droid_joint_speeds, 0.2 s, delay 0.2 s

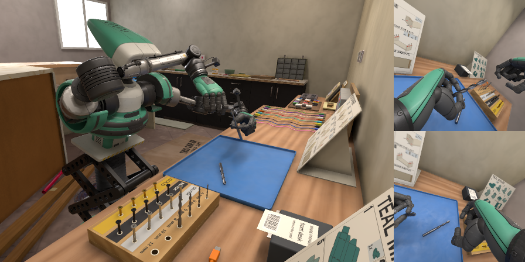R joints 132 23 -87 102 76 -102 100, 532 -14 216, 8 5 -100, 91 -42 5, 13, tips 17 27 106, 17 67 108, 7 44 74, -10 40 66, -22 39 59. L joints 62 61 -44 103 134 -36 12, 571 106 143, -18 -94 -28, -96 23 -15, 0, tips 17 -36 106, 19 -55 108, 7 -45 63, -10 -42 56, -22 -42 51. Torso joints 135. Base. Camera 862 -737 426, -46 83 -32, 87 49 4

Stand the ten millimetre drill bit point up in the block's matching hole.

[0.08, -0.16, -0.02, -0.11, 0.07, 0.04, 0.08, 0.87, 0.000, 0.000, 0.000, 0.000, 0.000, 0.000, 0.000, 0.000, 0.000, 0.000, 0.000, 0.000, 0.000, 0.000, 0.000, -0.08, 0.12, 0.04, 0.12, 0.14, 0.07, 0.14, 1.00, 0.000, 0.000, 0.000, 0.000, -0.005, 0.000, 0.000, 0.005, 0.011, 0.001, 0.007, 0.015, 0.003, 0.005, 0.010, -0.001, 0.000, 0.000, 0.00]
